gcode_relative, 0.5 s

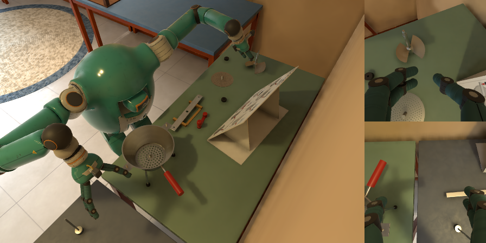R 496 -335 249, 51 11 -85, 21 -98 0, 126, tips 0 -75 146, 12 74 147, -12 74 147. L 331 601 160, 18 51 -84, 94 -33 0, 25, tips 0 22 146, 12 -20 147, -12 -20 146. Base. Camera 876 -375 967, -46 42 -78, 69 72 -2

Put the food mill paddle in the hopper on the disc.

T2 G91 G1 X-20.7 Y110.4 Z11.4 A0.0 B0.0 C0.0 S24.3
